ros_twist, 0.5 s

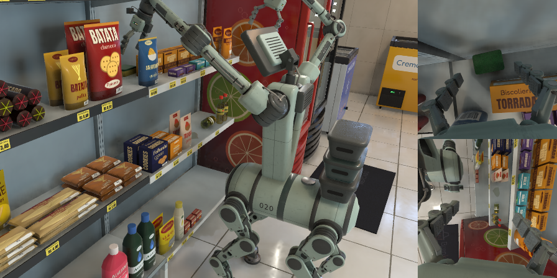R 304 -266 1193, 32 23 -92, 94 -22 28, 116. L 740 141 1094, 45 3 -89, 7 -100 0, 112. Camera -280 1425 1390, 40 -83 -39, -89 -45 5

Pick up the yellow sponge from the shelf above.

right_twist: {linear: {x: 0.000, y: 0.000, z: 0.000}, angular: {x: 0.00, y: 0.00, z: 0.00}}
right_gripper: {position: 0.116}
left_twist: {linear: {x: 0.034, y: 0.003, z: -0.089}, angular: {x: 0.00, y: 0.00, z: 0.00}}
left_gripper: {position: 0.112}
